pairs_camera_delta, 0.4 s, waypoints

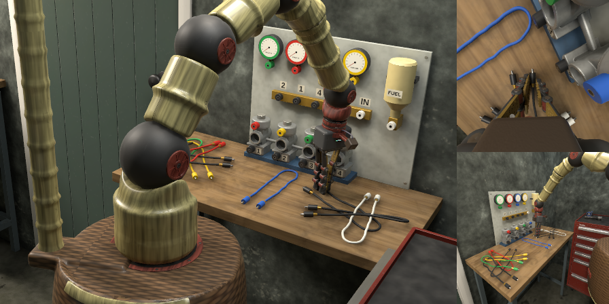R 267 91 1650, -7 89 45, 86 -17 48, 13. Base. Camera 746, 3 -92 -39

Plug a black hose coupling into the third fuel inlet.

position x=-30 y=-37 z=-13 rotation rx=-0.7 ry=+7.3 rz=+2.7 grip=-13 | base forward=+0 left=+0 turn_left=+0.0
